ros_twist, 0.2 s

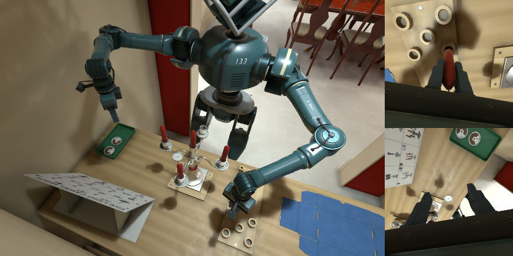R 437 -339 361, 0 -1 -100, -74 -67 1, 66. L 501 220 120, 1 0 -100, -31 -95 0, 20. Base. Camera 840 176 961, -59 -26 -77, -41 91 1

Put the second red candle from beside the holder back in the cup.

right_twist: {linear: {x: 0.000, y: 0.000, z: 0.000}, angular: {x: 0.00, y: 0.00, z: 0.00}}
right_gripper: {position: 0.066}
left_twist: {linear: {x: -0.057, y: 0.000, z: 0.215}, angular: {x: -0.01, y: -0.01, z: -0.33}}
left_gripper: {position: 0.014}
cmd_vel: {linear: {x: 0.000, y: 0.000}, angular: {z: 0.00}}
